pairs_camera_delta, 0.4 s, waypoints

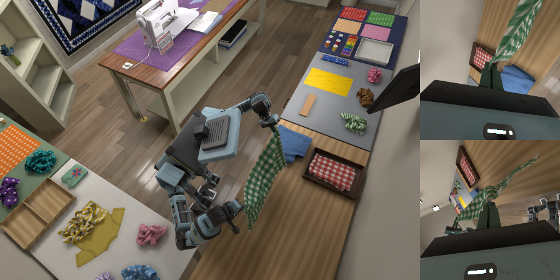R 160 331 1163, 63 4 77, -51 77 38, 2. L 399 -36 1391, 59 76 29, -60 17 78, 2. Base. Camera 1576, -8 -56 -82

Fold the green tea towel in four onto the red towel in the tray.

R: position x=-1 y=-1 z=+0 rotation rx=+0.0 ry=+0.2 rz=+0.2 grip=-1 | L: position x=-1 y=-1 z=+0 rotation rx=+0.0 ry=+0.1 rz=+0.0 grip=-2 | base forward=-101 left=+6 turn_left=+0.0
